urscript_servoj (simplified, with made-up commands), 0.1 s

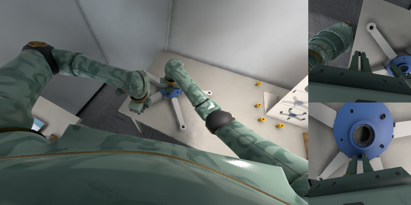R joints 44 -4 -46 69 68 -123 78, 479 -5 68, 0 1 -100, 17 -99 -1, 16. L joints 78 35 -101 128 97 -100 23, 310 109 141, 0 0 -100, 97 -23 0, 8. Torso joints 380. Base. Camera 114 12 617, 45 9 -89, 19 -98 0
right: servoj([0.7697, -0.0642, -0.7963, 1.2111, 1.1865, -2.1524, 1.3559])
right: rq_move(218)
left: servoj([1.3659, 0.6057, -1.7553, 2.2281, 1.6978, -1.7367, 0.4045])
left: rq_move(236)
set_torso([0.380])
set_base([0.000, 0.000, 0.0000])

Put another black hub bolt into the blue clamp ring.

right: servoj([0.8095, -0.0312, -0.8659, 1.2055, 1.2519, -2.1189, 0.8471])
left: rq_move(255)
set_base([0.000, 0.000, -0.0002])
